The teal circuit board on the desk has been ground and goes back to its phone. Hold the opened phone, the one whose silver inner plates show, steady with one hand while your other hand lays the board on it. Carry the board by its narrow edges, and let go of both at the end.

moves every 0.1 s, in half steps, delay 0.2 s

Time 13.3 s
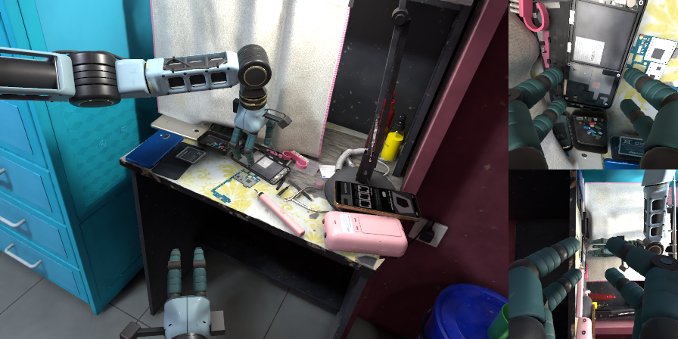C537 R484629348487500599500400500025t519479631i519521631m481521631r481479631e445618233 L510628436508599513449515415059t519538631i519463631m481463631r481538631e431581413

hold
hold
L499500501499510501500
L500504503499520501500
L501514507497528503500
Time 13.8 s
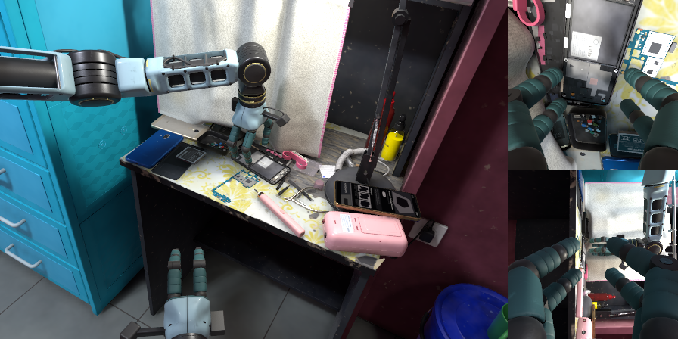C537 R484629348487500599500400500025t519479631i519521631m481521631r481479631e445618233 L510628437507599512447514416059t519538631i519463631m481463631r481538631e431581413

L503526509497528503500
L503528506499520501500
L503524503
L500518500
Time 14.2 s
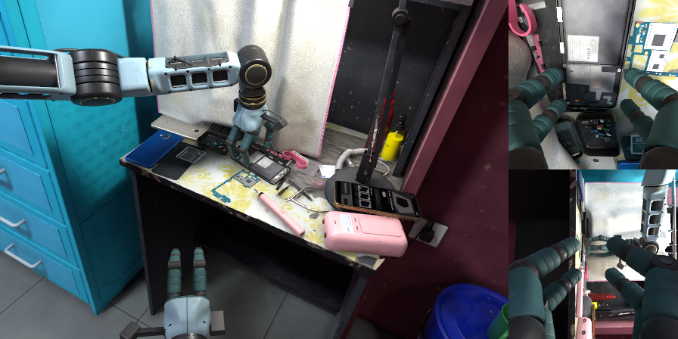C537 R484629348487500599500400500025t519479631i519521631m481521631r481479631e445618233 L511632438507599509435512425059t519538631i519463631m481463631r481538631e432580412

L499514501
L497510500500500500500
hold
hold
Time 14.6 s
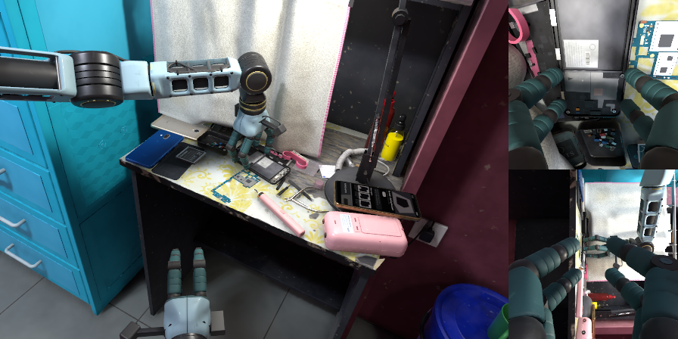C537 R484629347487500599500400499025t519479631i519521631m481521631r481479631e445618233 L511634438508599510435512425059t519538631i519463631m481462631r481538631e433581411

Lr500499501
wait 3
L500506500m500500501
hold
hold
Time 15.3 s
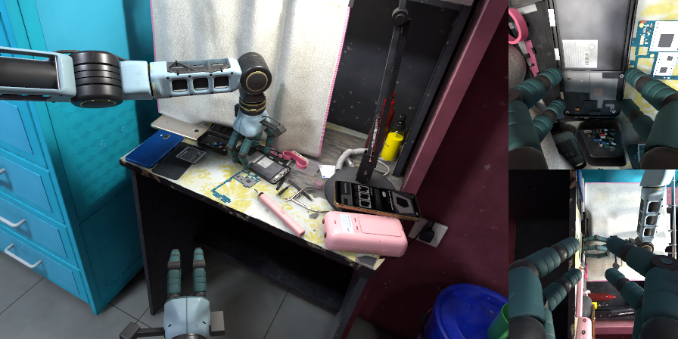C537 R484629348487499599500400499025t519479631i519521631m481521631r481479631e445618233 L511634438507599510435512425059t519538631i519462631m481462631r481538631e433580411

L497506500i500505501m500505500
Li500505500r500500499
Li500505500
Li500505500m500505500
